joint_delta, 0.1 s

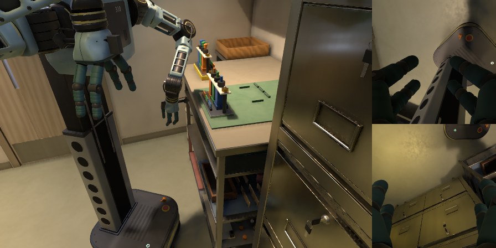R joints 92 94 -68 136 -72 106 134, 303 -329 1209, 0 0 -100, 0 100 0, 112, tips 19 -66 131, 19 66 131, -19 66 131, -19 -66 131. L joints 52 52 -115 119 -129 72 33, 176 228 818, -27 19 -94, 62 -72 -32, 38, tips 18 27 131, 19 -27 131, -19 -27 131, -19 27 131. Torso joints 837. Base. Camera 605 -694 1402, -29 80 -52, 95 31 -6

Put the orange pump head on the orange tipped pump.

R499501499501499498499500 L474389429392463453291500t500500499i500500500m500500500r500500500 B500500500
